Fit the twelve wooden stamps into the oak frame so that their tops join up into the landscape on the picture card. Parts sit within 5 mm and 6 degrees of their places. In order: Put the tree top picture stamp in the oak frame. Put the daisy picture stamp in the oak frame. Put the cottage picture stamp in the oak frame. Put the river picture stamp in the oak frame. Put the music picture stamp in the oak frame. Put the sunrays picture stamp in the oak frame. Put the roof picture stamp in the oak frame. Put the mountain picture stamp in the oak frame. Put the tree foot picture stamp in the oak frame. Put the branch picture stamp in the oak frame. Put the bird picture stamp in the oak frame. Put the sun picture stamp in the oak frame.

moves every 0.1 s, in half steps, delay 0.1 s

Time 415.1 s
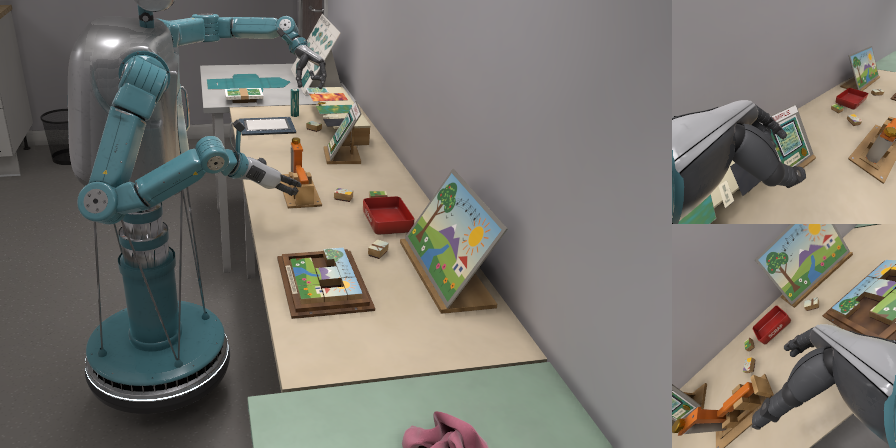C528 R469671640527537589581541459096t515488623i521606624m504601625e370673594 L484653782492582443401500515035t515488624i515419625m506457574e393617821

Rm502457456
Ri498500500m502481468
hold
Rm501498493
Ri499499500m500500495
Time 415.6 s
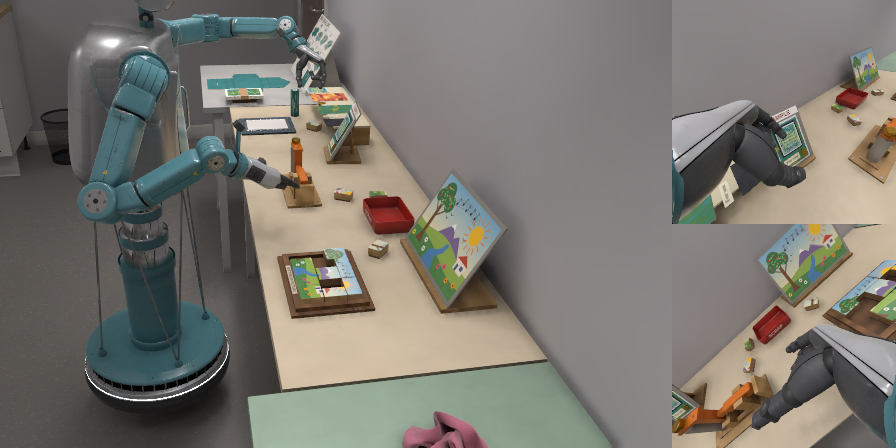C528 R469671640527537589581541459072t515488623i516605624m506544579e370673594 L484653782492582443401500515035t515488624i515419625m506457574e393617821

R514500502497498500500t500506501i499494501m500500496
R539502506493494498500t500511501i500489501
R567504513489490495500t500512501i500486501
R586506519484486495500t500513500i500487500
R599508524480482493500t500511500i500494500
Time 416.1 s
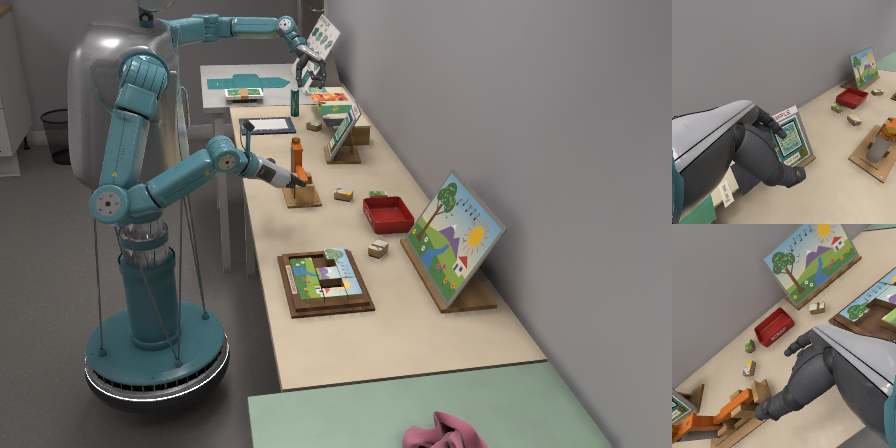C528 R477672641524540589584538460056t515498624i515594625m506544574e380674591 L484653782492582443401500515035t515488624i515419625m506457574e393617821

R606508529477480492500t500506500i500496500
R608510533477480492500t500505500i500495500
R606510537476478490500t500510500i500488500m500500497
R602512542475476489500t500505500i500496500m500500499
R601514547472476488500t500499500i500503500m500500501
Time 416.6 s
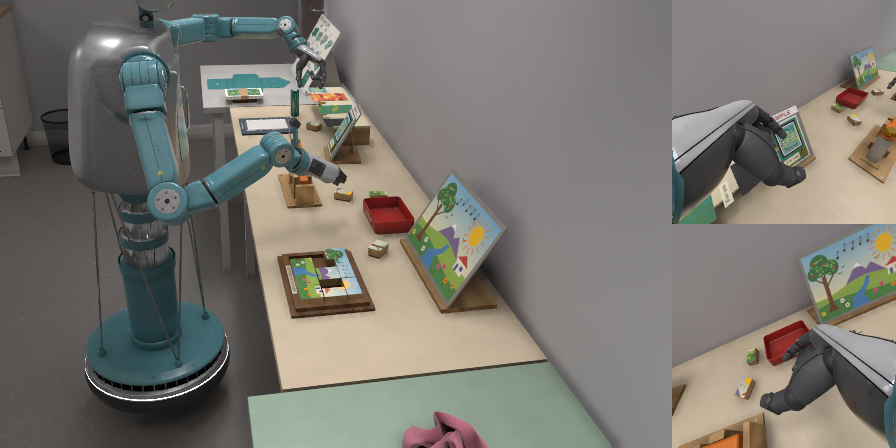C528 R504675649510556582592525471038t515510624i515582625m506544574e413671591 L484653782492582443401500515035t515488624i515419625m506457574e393617821

R598516552471474487500t500495500m500500502
R594518558471474487500
R584526565469474485500
R574532570469472485500
R556540570473476487500
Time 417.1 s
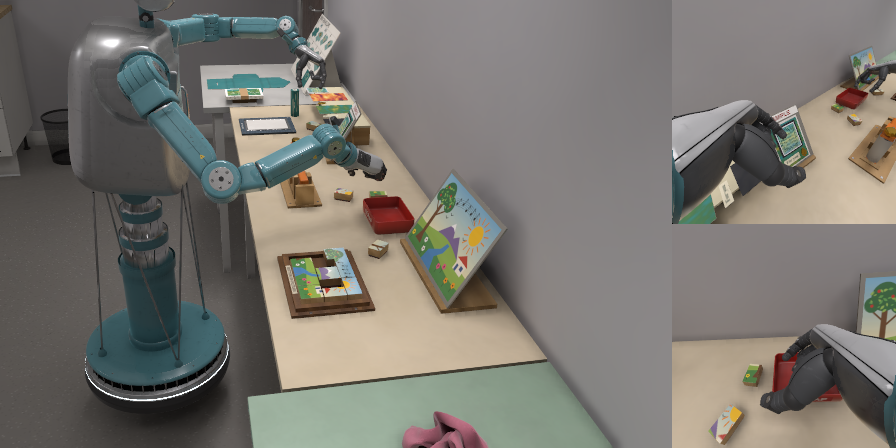C528 R529681662499576565599509490041t515508624i515585625m506544574e440662606 L484653782492582443401500515035t515488624i515419625m506457574e393617821

R536546563479482488500
R517546550486488491500
R506542535494494495500
R501530519
hold
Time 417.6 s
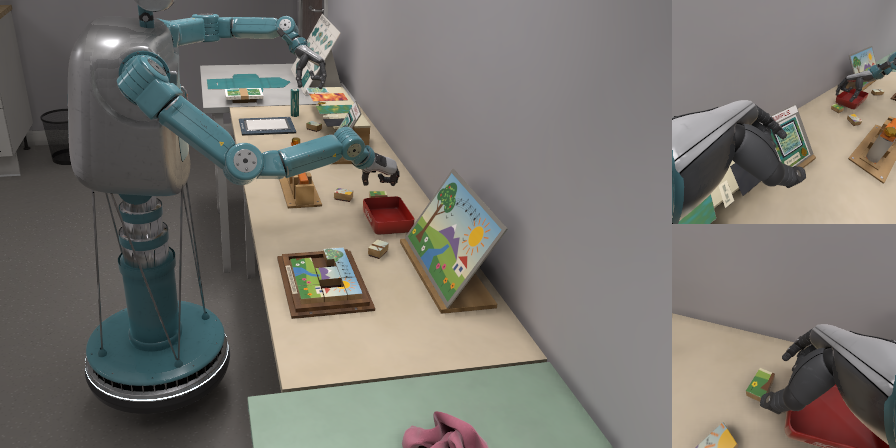C528 R538693676497586552600500505041t515508624i515585625m506544574e449658621 L484653782492582443401500515035t515488624i515419625m506457574e393617821

R500502503500498500500
hold
R500500503500500500500
R500500500
hold
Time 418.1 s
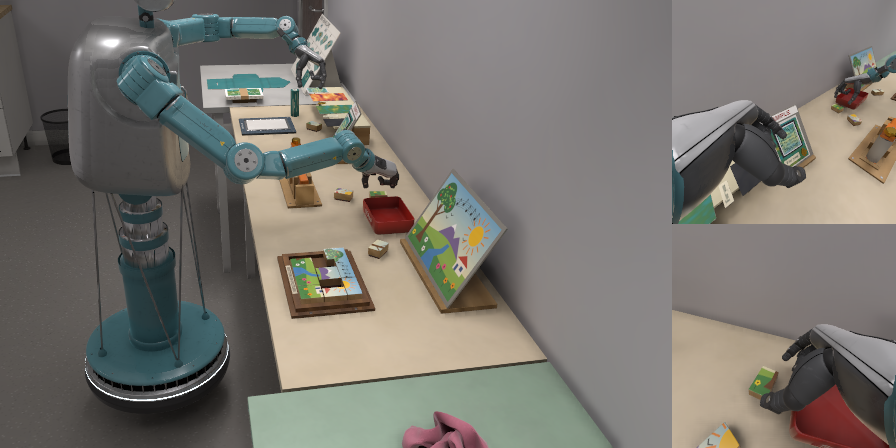C528 R538694677497586551600500506041t515508624i515585625m506544574e449658622 L484653782492582443401500515035t515488624i515419625m506457574e393617821

R500504503
R498512511
R500522517
R500526517t500502500i500499500
R500524517i500498500
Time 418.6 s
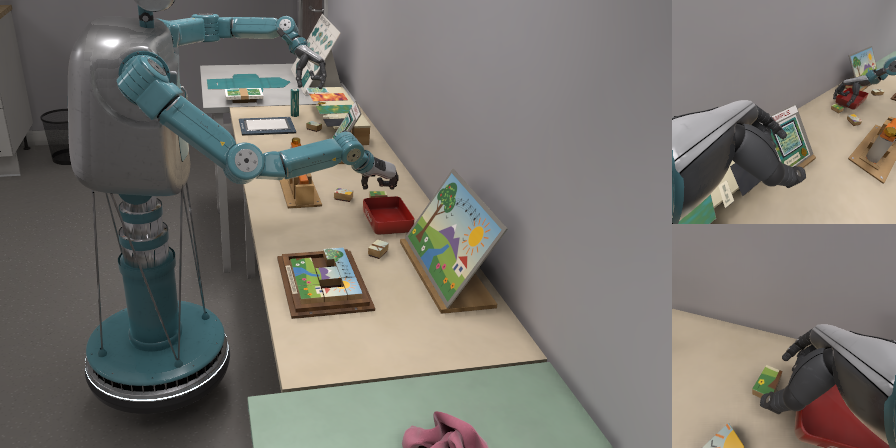C528 R538697679497586551600500506041t515508624i515585625m506544574e449658624 L484653782492582443401500515035t515488624i515419625m506457574e393617821

R499524516i500499500
R500520510t500505500i500495500
R500518507i500495500
R500512503500502500500i500495500
Rt500503500i500495500
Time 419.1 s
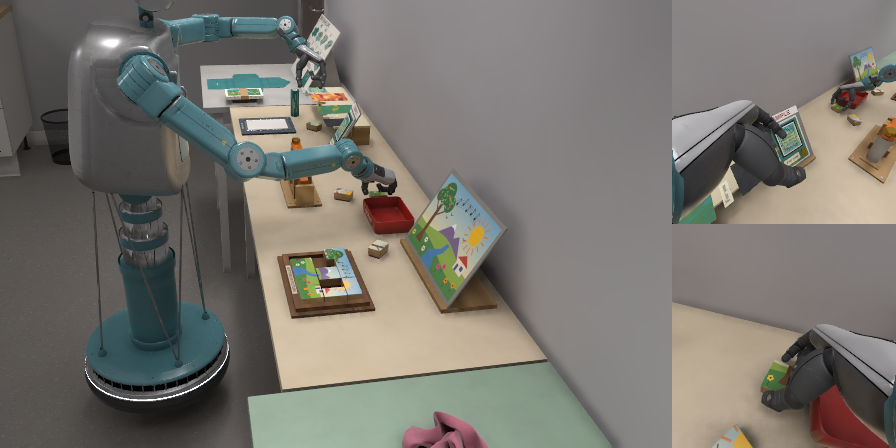C528 R538703683497586551600500506034t515513624i515581625m506544574e449659628 L484653782492582443401500515035t515488624i515419625m506457574e393617821

Rt500503500i500495500
Rt500504500
Rt500503500m500500499
Rt501509499i501491499m500500497
Rt501515498i502485498
R500484500t501515497i502485497m500500497
R500460500t501517497i502483497m500500497
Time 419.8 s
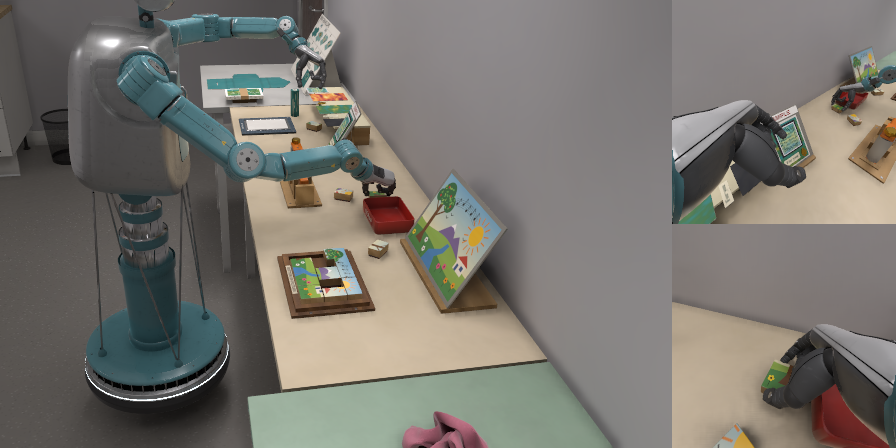C528 R538703683497586551600500505029t515516624i515576625m506544572e448659628 L484653782492582443401500515035t515488624i515419625m506457574e393617821

R495438484500498500500m500500497
R488426459500496500500i501484497m500500497
R476436431500496500500m500500497
R464458407500494500500
R458476395501492502500m500500497
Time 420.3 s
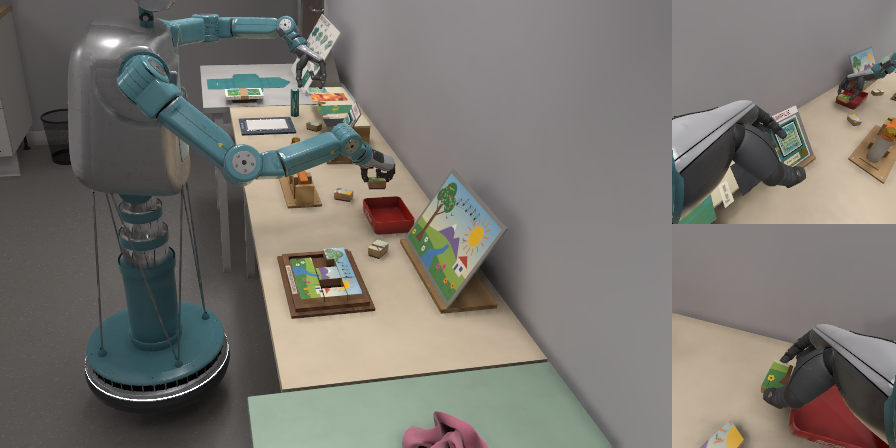C528 R535688674497586551600500507029t515516624i516576625m506544568e447658618 L484653782492582443401500515035t515488624i515419625m506457574e393617821

R454486390501492502500
R451492389501494502500m500500497
R448494392501494502500
R447496393501494502500
R444498392500494500500m500501499
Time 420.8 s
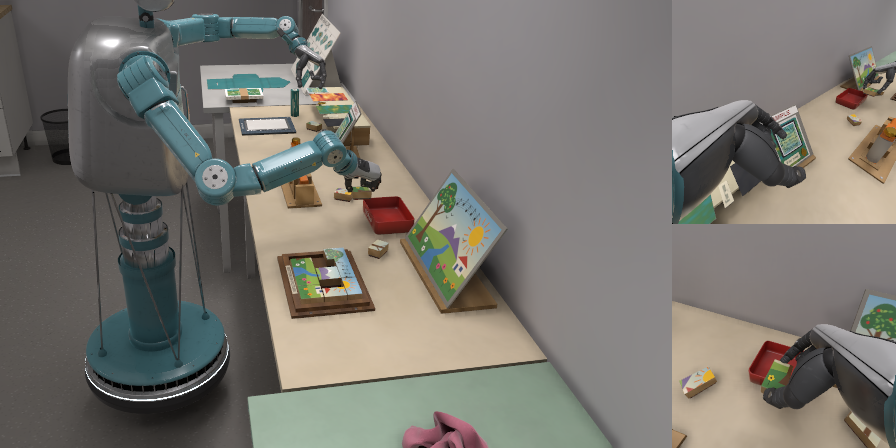C528 R523684646494586551599500512029t515516624i515576625m506544564e435659594 L484653782492582443401500515035t515488624i515419625m506457574e393617821

R441500395500494500500
R439502396501494502500
R437504397
R434506400501496502500
R432508401500496500500
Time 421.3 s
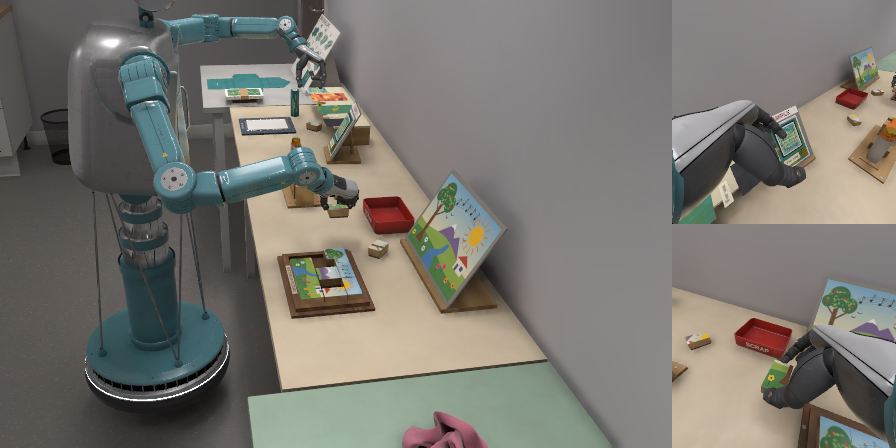C528 R506684618492586551599500516029t515516624i515576625m506545563e417654576 L484653782492582443401500515035t515488624i515419625m506457574e393617821

R432512404500496500500
R436518413
R443524425
R457532445
R472536466
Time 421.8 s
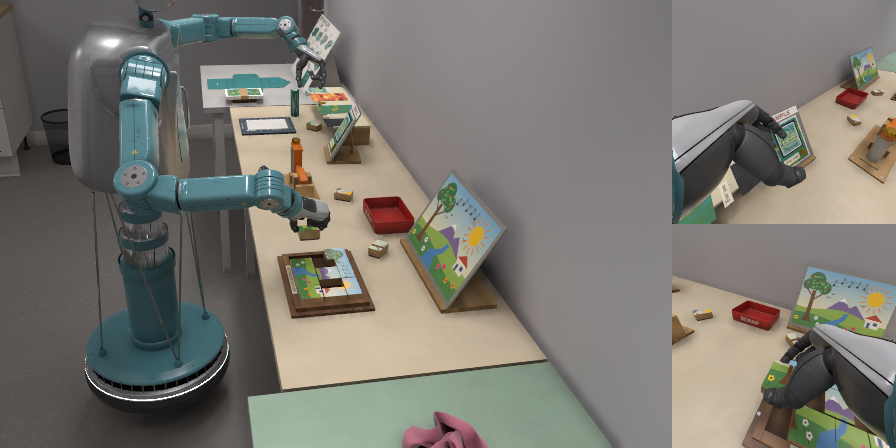C528 R489688594491585551598499519029t515516624i515576625m506545563e399651569 L484653782492582443401500515035t515488624i515419625m506457574e393617821

R487528482
R495512494498498501500
hold
hold
hold
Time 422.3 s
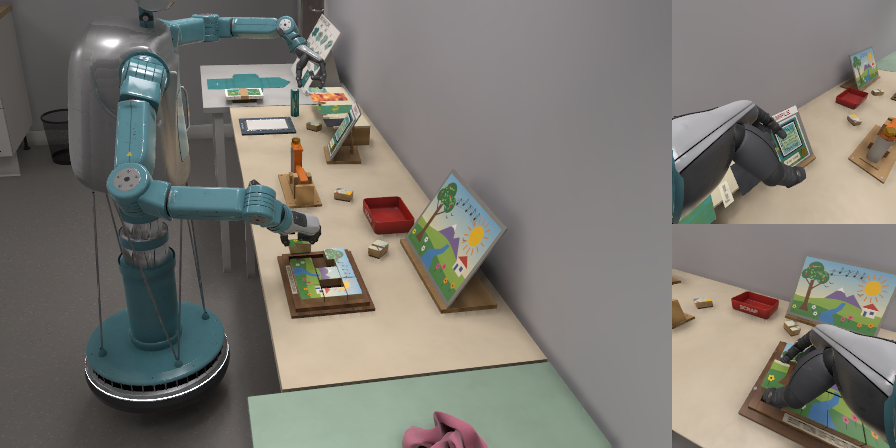C528 R485693589490586551598500520029t515516624i515576625m506545563e397653569 L484653782492582443401500515035t515488624i515419625m506457574e393617821

R502504499
R504508499500502500500
R504510499
R502510499
R500508500
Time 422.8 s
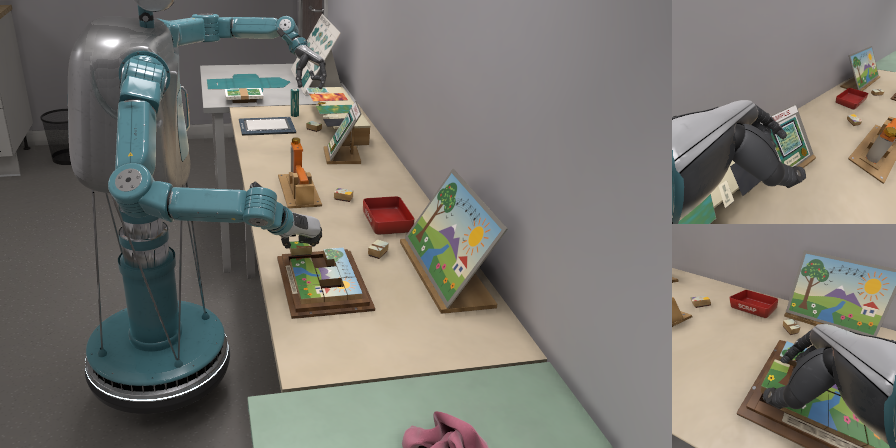C528 R486695589490586551598500519029t515516624i515576625m506545563e397653570 L484653782492582443401500515035t515488624i515419625m506457574e393617821

R500508500
R500510500
R500510500
R500510500
R500510500
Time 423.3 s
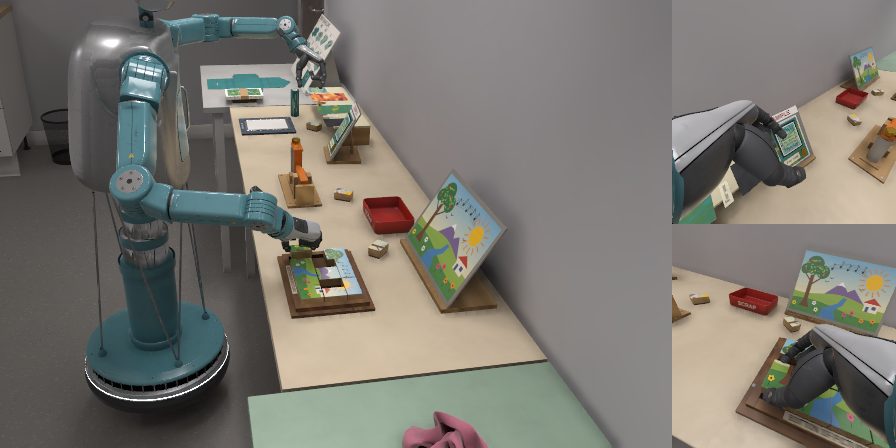C528 R486697589490586551598500519029t515516624i515576625m506545563e397654570 L484653782492582443401500515035t515488624i515419625m506457574e393617821

R500510500
R500510500
R497508500
R497508500
R497508500
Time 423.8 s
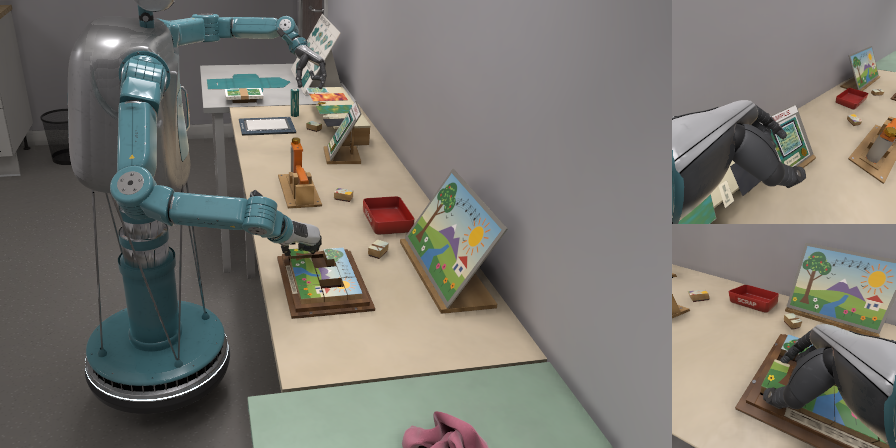C528 R486700589490586551598500519029t515516624i515576625m506545563e397655571 L484653782492582443401500515035t515488624i515419625m506457574e393617821

R497510500
R499508498
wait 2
Rt501513498i501488498
Rt500504500i500496500
Rt500499500i500501500
Rt500499500i500501500
Rt500498500i500502500
Rt500498500i500502500
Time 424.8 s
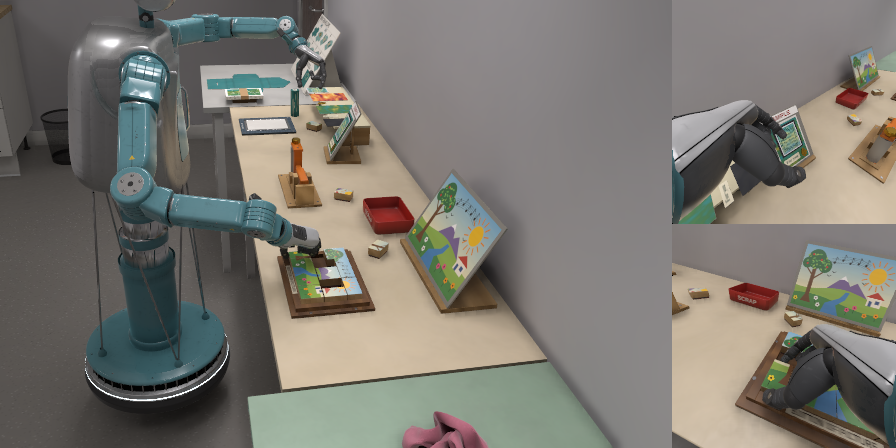C528 R485701589490586551598500519033t515514624i515578626m506545563e397656572 L484653782492582443401500515035t515488624i515419625m506457574e393617821

Rt500496500i500504500
Rt500497500m500500501
Rt500499500m500499505
Rm500500506
R500498500m500500506
R498490501m500500506
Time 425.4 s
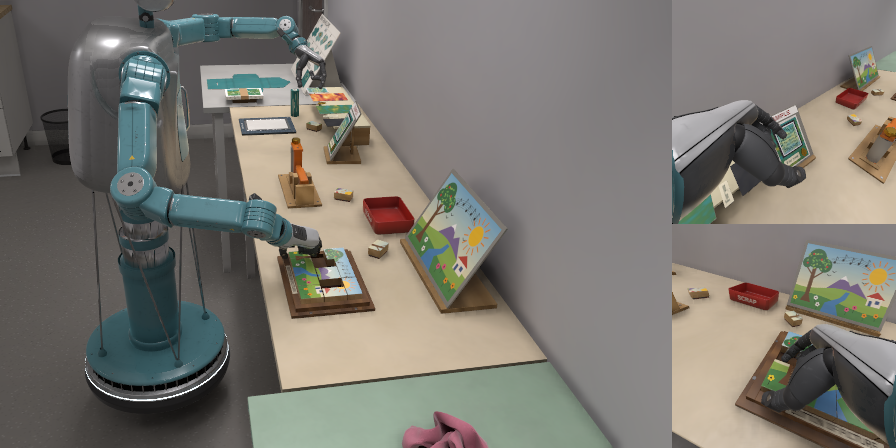C528 R485701589490586551598500519037t515511624i515582626m506544568e397656572 L484653782492582443401500515035t515488624i515419625m506457574e393617821

R501478502500502500500m500499505
R508466501500506500500m500499504
R520462503500516500500t500498500i500503500
R539470509502532499500t500497500i500504500m500500501
R555480511503548500500
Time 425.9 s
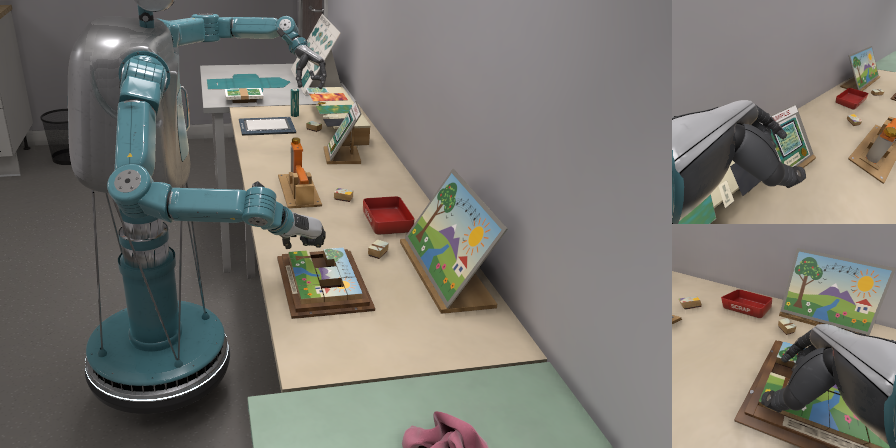C528 R489694590495586551600500510037t515511624i515583626m506543574e397654570 L484653782492582443401500515035t515488624i515419625m506457574e393617821

R562488514503556500500
R562492514502558499500
R561496515502560499500
R559498516502562499500
R556498516500564497500
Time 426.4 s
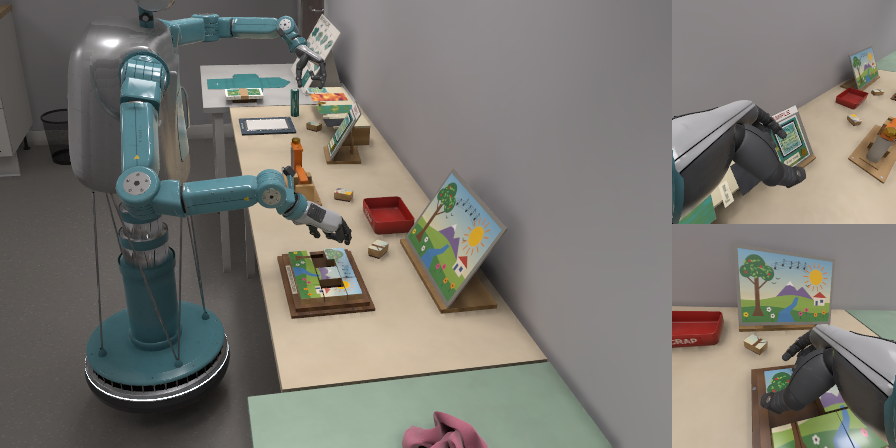C528 R506692593521585549591501459041t515509624i515585626m506543574e400656572 L484653782492582443401500515035t515488624i515419625m506457574e393617821

R553498515500566497500
R549500519500568497500
R544500523499570498500
R538500524500570500500
R533502525502572499500
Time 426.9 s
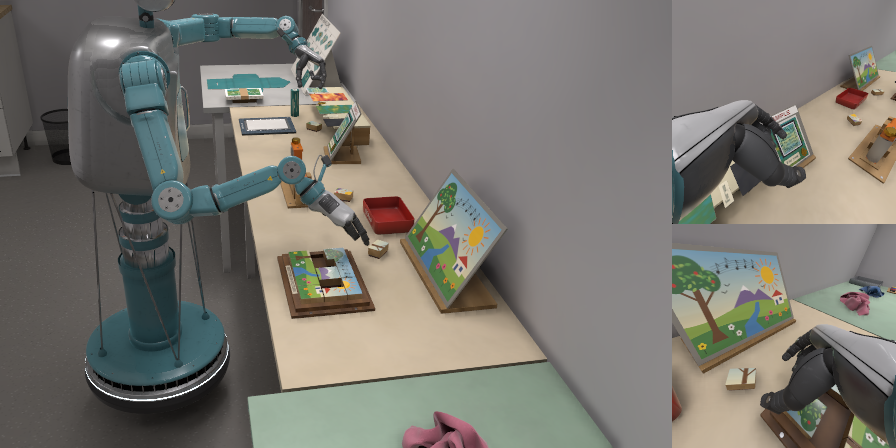C528 R520691597547584528550500414041t515509624i515585626m506543574e413670590 L484653782492582443401500515035t515488624i515419625m506457574e393617821

R527504530499572498500
R520504535499572498500
R516506538500572500500
R511506542498570501500
R507508540498562501500
